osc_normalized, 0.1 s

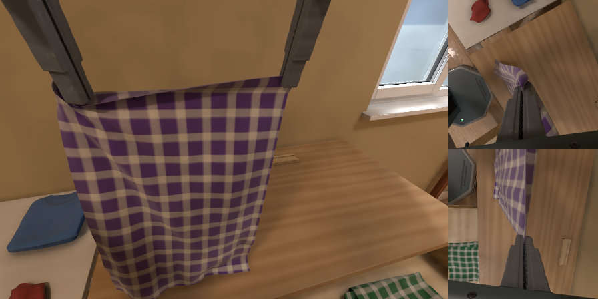R 464 -142 1326, 26 4 -97, 96 7 26, 2. L 417 147 1326, 25 4 -97, 95 -21 24, 2. Base. Head -6 32. Camera 143 -9 1400, 85 -8 -53, -10 -100 0

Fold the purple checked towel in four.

[0.058, 0.010, -0.028, 0.000, 0.000, 0.000, 1.00, 0.060, 0.009, -0.028, 0.000, 0.000, 0.000, 1.00, 0.000, 0.000, 0.000, 0.000, 0.000]
